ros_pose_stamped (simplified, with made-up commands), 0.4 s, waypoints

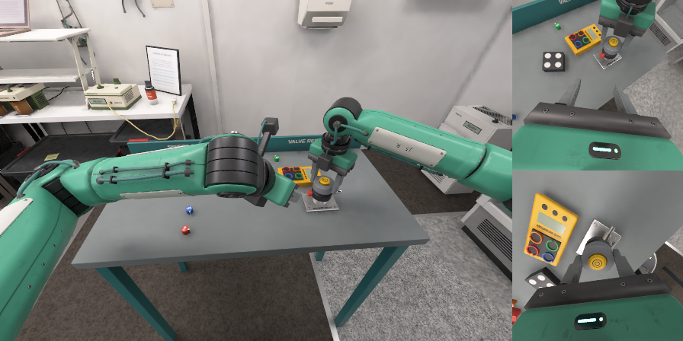R 597 -205 80, 0 0 -100, -71 -70 0, 59. L 485 -62 168, 52 -43 -74, -64 -77 0, 64. Camera 140 -2 511, 77 -1 -64, -1 -100 0
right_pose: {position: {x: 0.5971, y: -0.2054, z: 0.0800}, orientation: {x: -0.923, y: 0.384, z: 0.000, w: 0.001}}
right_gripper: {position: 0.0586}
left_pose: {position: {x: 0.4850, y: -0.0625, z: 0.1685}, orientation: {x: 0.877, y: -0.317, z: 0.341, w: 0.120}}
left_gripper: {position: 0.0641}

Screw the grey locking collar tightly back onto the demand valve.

right_pose: {position: {x: 0.5971, y: -0.2052, z: 0.0779}, orientation: {x: -0.662, y: 0.750, z: 0.004, w: -0.001}}
right_gripper: {position: 0.0486}
left_pose: {position: {x: 0.4854, y: -0.0624, z: 0.1683}, orientation: {x: 0.877, y: -0.317, z: 0.340, w: 0.121}}
